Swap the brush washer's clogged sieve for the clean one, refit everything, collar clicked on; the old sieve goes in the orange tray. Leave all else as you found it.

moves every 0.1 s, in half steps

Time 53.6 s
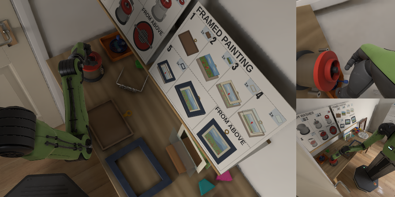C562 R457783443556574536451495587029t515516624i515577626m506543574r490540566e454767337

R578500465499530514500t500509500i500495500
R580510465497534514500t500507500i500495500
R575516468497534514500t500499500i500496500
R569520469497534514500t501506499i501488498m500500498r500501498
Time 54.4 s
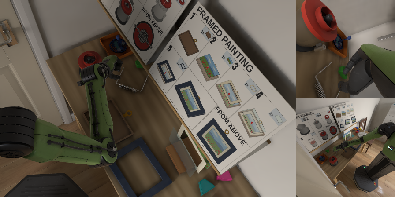C562 R484791430551586507496494600009t516529624i516564624m506543574r490540565e475758331

R546532480497532514500
R539534484499532514500t500498500
R534534487499532514500
R527536492499532514500
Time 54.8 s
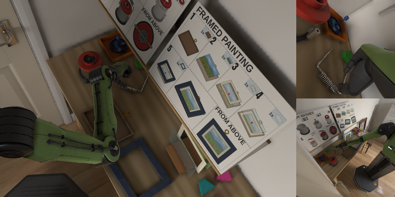C562 R493800425540591493524497597016t515525624i515568626m506543574r490541566e477757332

R520534494499530514500
R511526496499524512500
R507518497500516508500
R502508499
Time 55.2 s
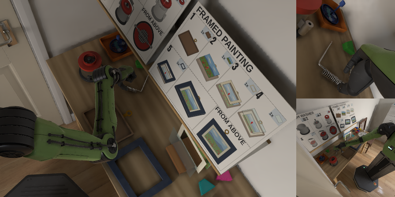C562 R494805424532594487538500592016t515525624i515568626m506543574r490541566e475757334

hold
hold
hold
R500514500500496500500
R500530500500492500500
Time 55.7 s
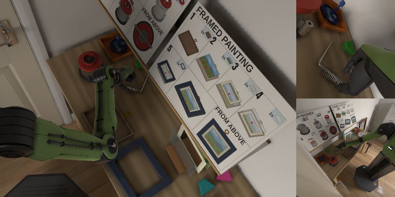C562 R494805425532594487539500592016t515525624i515568626m506543574r490541566e475758334

R499536498500490500500
R499532498500490500500
R500520498
R500506500
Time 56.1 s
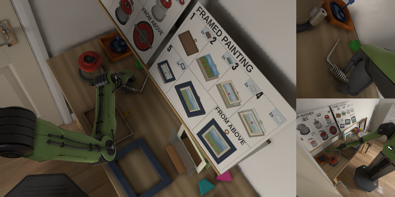C562 R494812424532594489532500595016t515525624i515568626m506543574r490541566e474759333

hold
Rt500504500i500495500
Rt500505500i500494500
Rt500505500i500494500
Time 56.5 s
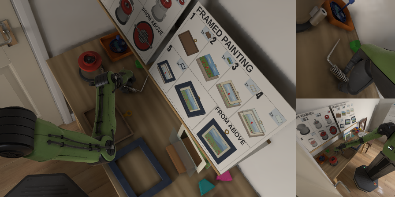C562 R494812424532594489532500595010t515528624i515564626m506543574r490541566e474759333

Rt500504500i501494500
Rt500504500i501494500
Rt500504500i501493500
Rt500501500i500496499
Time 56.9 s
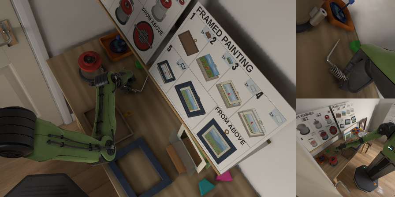C562 R494812424532594489532500595006t515531625i516560627m506543574r490541566e474759333

Rt501506498i501492497m500500499r500500499
Rt501510496i502489495m500500497r500500497
Rt501513496i502489496
Ri502489496m500500497r500500497
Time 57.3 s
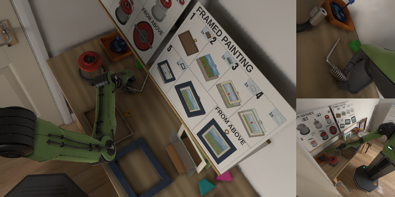C562 R494812424532594489532500595005t515531624i516559625m506544572r490541564e474759333

Rm500500497r500500497
Rm500500497
Rm500500497r500500497
hold
R500498500m500500497r500501497
R500486500498502500500
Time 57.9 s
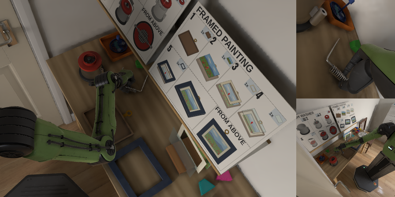C562 R494812424532594489532500595005t515531624i516559625m507544568r490541559e474759333

R498472500499502498500
R498468501497494493500m500500497r500501498
R496474501496482489500
R496476501493474484500
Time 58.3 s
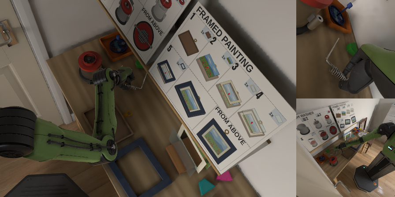C562 R494807424537592489528500596005t515531624i516559625m507544564r490542556e475758333

R494474501492470482500t502512497m500501499r500501499
R494472501492468480500
R494472501490468479500
R494472499490470479500
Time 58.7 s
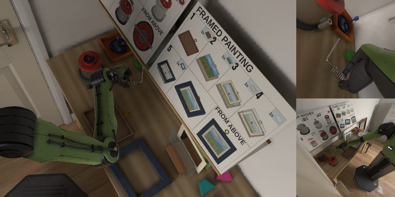C562 R494801425552585494505504600005t516531624i516559625m507545563r490543556e477757331

R492472498490470479500
R492470500490470479500
R492470500491470477500
R492472500491470477500
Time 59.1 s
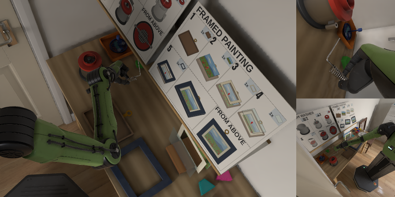C562 R493794425566575502484511598005t516531624i516559625m507545563r490543555e478756329

R492472500491470477500
R490470500491470477500
R490470500491472477500
R489472502491472477500
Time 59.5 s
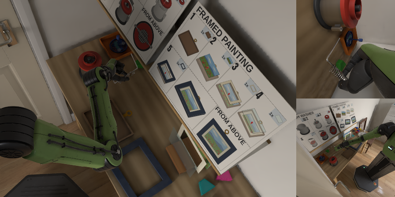C562 R491788425575565511468521593005t516531624i516559625m507545563r490543555e479756327

R489474502491472475500
R487474501493470476500
R487472501493472476500
R487472503491472475500
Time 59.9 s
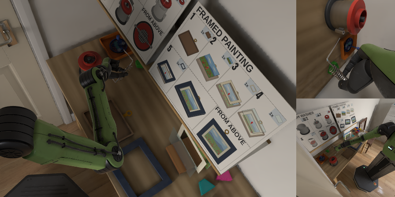C562 R489782426582552525454532583005t516531624i516559625m507545563r490543555e480755326

R485472503492472473500
R483474502492472473500
R483474504492474473500
R483476504493474476500
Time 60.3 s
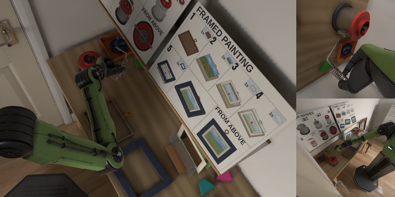C562 R486775427584536541445549568005t516531624i516559625m507545563r490543555e480755325

R482474506494474474500
R480474506494474474500
R478476505494474474500
R476478507494474472500
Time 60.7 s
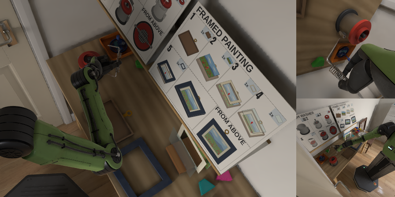C562 R482769429580523556444562555005t516531624i516559625m507545563r490543555e479756325

R475478509494472472500
R473478510494474472500
R471478510494474472500
R469480511494474472500
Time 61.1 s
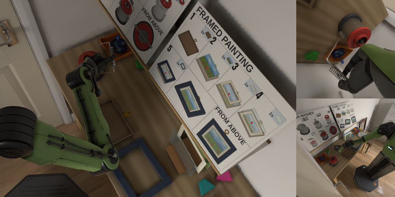C562 R476764432570510570449576541005t516531624i516559625m507545563r490543555e476758325

R467482511494474472500
R466486513494474472500
R464488514494474472500
R463490516494474472500
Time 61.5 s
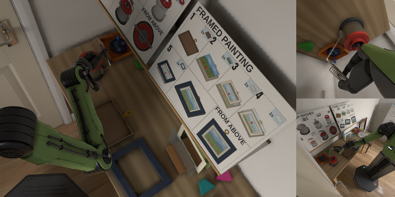C562 R468761435556500583459587528005t516531624i516559625m507545563r490543555e470762326

R461494516494474472500
R461498516492474472500
R461500516492476472500
R461506516492476473500
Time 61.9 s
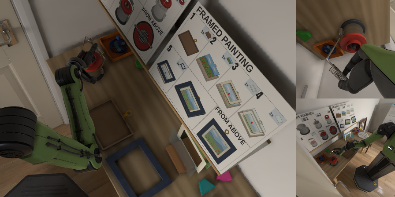C562 R459760438539495592474595517005t516531624i516559625m507545563r490543555e462766328

R464510514492476473500
R466516513490476471500
R473520512488476473500
R482520508489482477500
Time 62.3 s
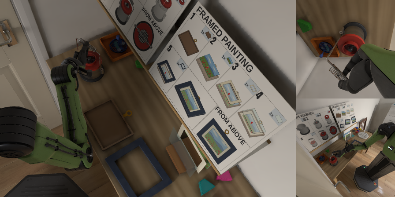C562 R451763441521495598491599507005t516531624i516559625m507545563r490543555e454768330

R491516504491488484500
R496510501496494491500
hold
hold
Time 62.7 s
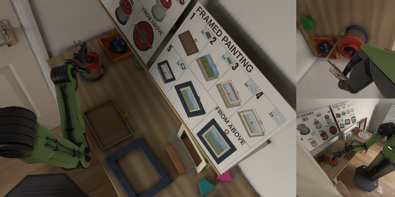C562 R450765442515498599499600503005t516531624i516559625m507545563r490543555e453769330

hold
R500514502500500500500
R501526504498500501500
R501530504
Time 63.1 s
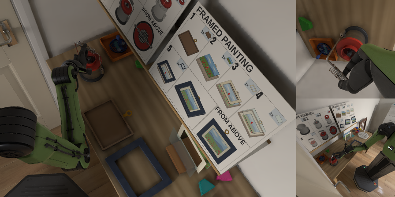C562 R450769443515499599499600502005t516531624i516559625m507545563r490543555e452769329

R501528502
R500520500
R500512500498500500500
R500508500
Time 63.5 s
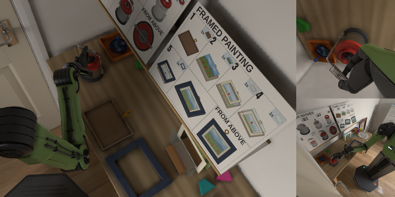C562 R450773443515499599498600501005t516531624i516559625m507545563r490543555e452769329

R500508500
R500508500
R500508500
hold
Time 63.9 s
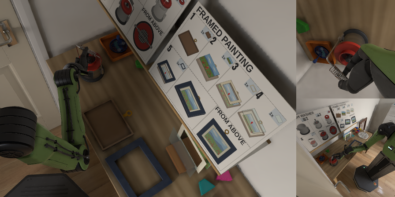C562 R451775443515500599498600501005t516531624i516559625m507545563r490543555e452769328

hold
R498498501500500500500
hold
R500500500
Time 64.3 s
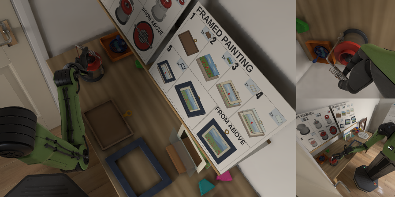C562 R450775443515500599498600501005t516531624i516559625m507545563r490543555e451769328

R502504500498502501500t501513496i501490497
R501506502495504503500
R501508504
R501510504498502501500
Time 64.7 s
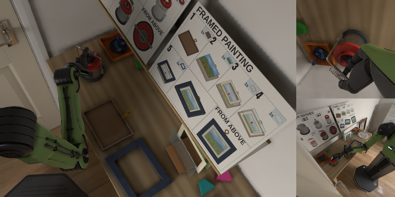C562 R451776444516502599497600498005t515532624i516560626m507545563r490543555e451769329

R501512502498502501500
R500512502
R500510502
R500510500
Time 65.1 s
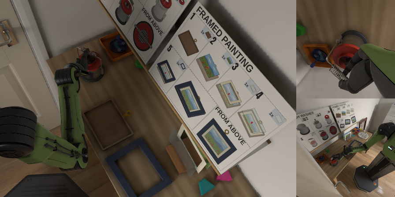C562 R451779444517503598496600497005t515532624i516560626m507545563r490543555e450769330

R500510500
R500506500500500500500
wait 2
Rt501506498i501494498
R499500498t501500500i500499500
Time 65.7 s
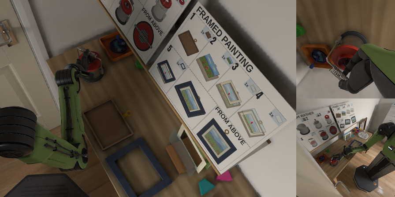C562 R451780444517503598496600497005t515532624i516560626m507545563r490543555e450770329

Rt500498500i500502500
Rt500498500i500503500
Rt500497500i500504500
Rt500494500i499508500m500500502r500499502
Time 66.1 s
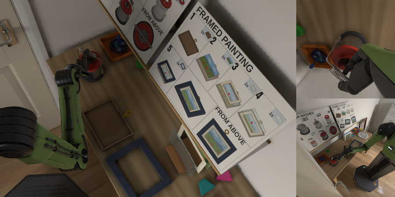C562 R451780444517503599496600497010t515529624i516563626m507545563r490543556e450770329

Rt500496500m500500504r500499505
Rt500497500m500499504r500499505
Rm500499507r500499505
Ri500500499m500500504r500499505
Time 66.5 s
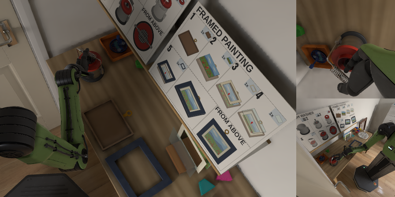C562 R451780444517503599496600497016t515525624i515570626m507544569r490542561e450770329

Rm499501504r500499505
Ri500499500m500500502r500499504
R499498485t500492500i500508500m500500502
R495494462499498498500t500483500i500516500m500500502
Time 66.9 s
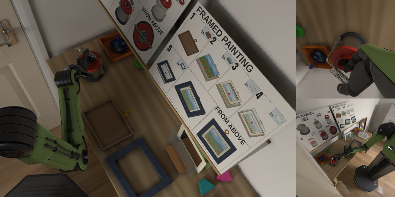C562 R451780442517504599496600497022t515521624i515573625m507544572r490540566e451770328

R497488450500494492500t500476500i500523500m500500502
R507480452500488484500t500473500i500522501
R518472459500486475500t500478498i500521498
R524466460497484470500t500486498m500500501
